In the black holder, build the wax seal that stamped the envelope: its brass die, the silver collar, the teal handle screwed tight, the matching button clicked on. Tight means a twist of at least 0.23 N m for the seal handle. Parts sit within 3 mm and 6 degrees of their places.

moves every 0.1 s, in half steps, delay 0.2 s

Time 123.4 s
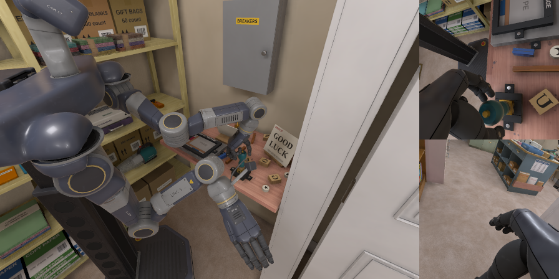C535 R525638320534594498533486407096t515488623i521606624m504606625r487607622l472604602e439644342 L528642417534594496593465490042t515482624i524425626m506425625r490460566l479461559e465588389

L498500500t500496500i500506500m500504500
Li500506500m500504500
Lt500501500i500502500m500499500
Lt500490498i499506498m500504499r500500499
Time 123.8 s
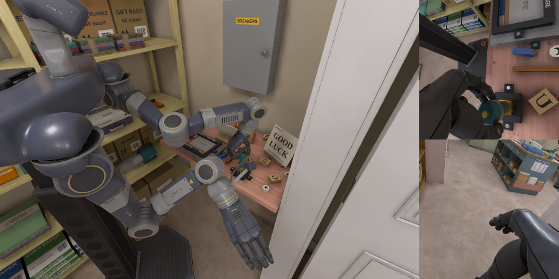C535 R525638320534594498533486407096t515488623i521606624m504606625r487607622l472604602e439644342 L528642417534594496593465490036t515481625i524430626m506429625r490460566l479461559e465588389

Lt501478495i498510497m500509497r500500497l500500498
L496498503500514500500t502475493i498512496m500511496l501500497
L496498503502536500500t502481496i499510498m500508498r500500497
L499498504502562500500t502481495i499512497m500510497r500500497l501499497e488514490
L499498506500584500500t501480495r500500497
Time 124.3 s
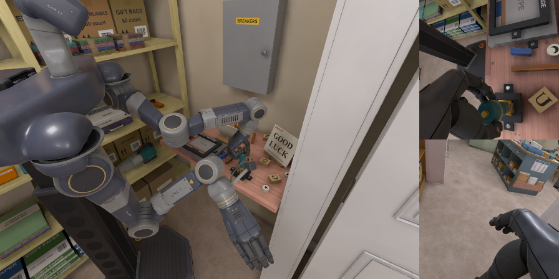C535 R525638320534594498533486407096t515488623i521606624m504606625r487607622l472604602e439644342 L528642417533594492591466479032t516477624i524431625m506430625r490460563l479461557e464590388

L501498506500596498500r500500497l500500498
L501498506500600498500t501479495r500500497l500500498e476526484
L503498504500602500500i498513497m499511497l500500498
L505500503500602500500t501478494r500499498l500499498
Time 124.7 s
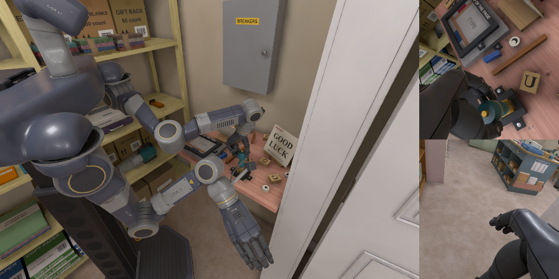C535 R525638320534594498533486407096t515488623i521606624m504606625r487607622l472604602e438644342 L529642417522594473557465426032t516478624i524431625m506430625r491460559l479461554e460595385

L505500503500602500500t501477494m500511496e482526493
L504498501500602500500m500511496l500499499
L504500499500600500500t501476493i498514496r499499499l500499499
L504500497500600500500
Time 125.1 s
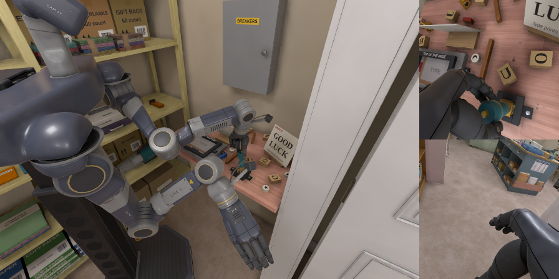C535 R525638320534594498533486407096t515488623i521606624m504606625r487607622l472604602e439645342 L529642417493594466482465408032t516478624i524431626m506430625r491459557l479459552e455600383

L502498498500602500500t501475493m500512496r499499499l500499499e495512503
L502498498500602498500t501473492i498515496r500498499
L501500496500602498500
L499500496500602500500m500513495e511502514
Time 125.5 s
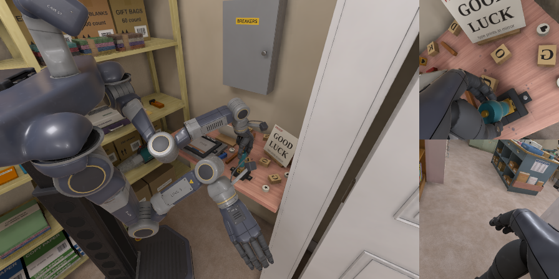C535 R525638320534594498533486407096t515488623i521606624m504606625r487607622l472604602e439644342 L530642417474594477429465439031t516477624i524432626m506430625r490458556l478458551e454604384

L499500496500602500500
L499500494500600500500
L495500495500600500500
L495500495500602500500e523494524
